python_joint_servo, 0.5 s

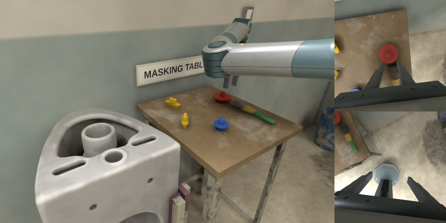R joints 115 18 -78 125 -60 91 -70, 362 -17 322, 0 0 -100, 0 -100 0, 128. L joints 70 55 -62 93 78 -101 66, 629 426 102, 2 1 -100, 54 -84 0, 49. Torso joints 721. Base. Camera -358 769 476, 88 -4 -47, -3 -100 2
right.servo_j([2.007, 0.320, -1.368, 2.190, -1.040, 1.594, -1.223])
right.gripper.move(0.128)
left.servo_j([1.223, 0.968, -1.077, 1.620, 1.358, -1.770, 1.146])
left.gripper.move(0.049)
torso.move(0.721)
base.move(0.000, 0.000, 0.000)

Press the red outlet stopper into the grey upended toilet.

right.servo_j([2.007, 0.320, -1.368, 2.190, -1.039, 1.594, -1.222])
left.servo_j([1.227, 0.927, -1.094, 1.465, 1.335, -1.743, 1.035])
